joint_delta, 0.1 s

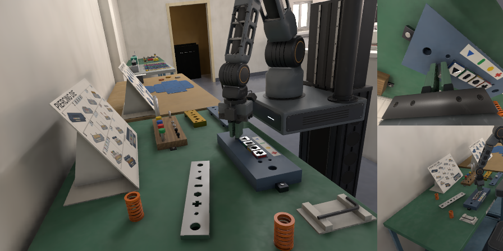R joints -33 23 134 0 22 -13, 330 172 60, 1 0 -100, -71 70 0, 9. Torso joints 568. Base. Camera 592 870 371, -14 -93 -34, -98 19 -11

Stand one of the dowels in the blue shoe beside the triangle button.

R500502498500503500515 B500500500
